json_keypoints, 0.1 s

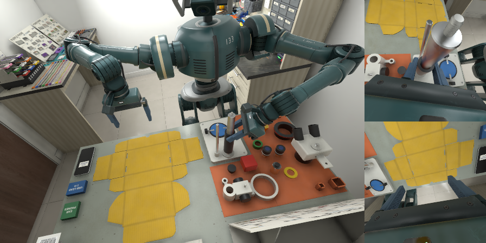R 320 -358 246, 0 0 -100, 0 -100 0, 110. L 394 -18 145, -19 -68 -71, -97 26 0, 37. Base. Camera 775 -187 667, -69 0 -73, 15 98 -14
{"right": {"points": [320.0, -358.1, 365.9, 320.0, -293.1, 245.9, 320.0, -423.1, 245.9]}, "left": {"points": [416.7, 63.9, 229.8, 367.1, -10.7, 145.1, 421.7, -25.4, 144.9]}, "base": [0.0, 0.0, 0.000]}

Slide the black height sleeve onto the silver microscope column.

{"right": {"points": [319.8, -358.1, 365.9, 319.8, -293.1, 245.9, 319.9, -423.1, 245.9]}, "left": {"points": [417.4, 64.3, 216.9, 385.6, -14.9, 132.0, 405.0, -20.1, 132.0]}}
